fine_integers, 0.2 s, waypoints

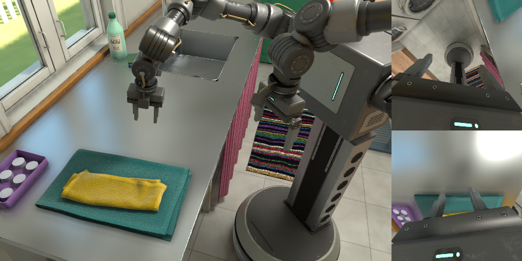R 641 -223 151, 8 -9 -99, -84 53 -11, 54. L 423 141 299, 0 0 -100, 0 -100 0, 110. Camera 862 563 821, -34 -66 -67, -89 46 1
64077,-22349,15138,-15009,27256,-1809,5436,42313,14078,29886,-31415,-15,12,11000

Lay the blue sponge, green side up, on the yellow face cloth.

62735,-28545,15614,-15884,27553,-2112,5436,42330,14082,29867,-31409,-18,6,11000
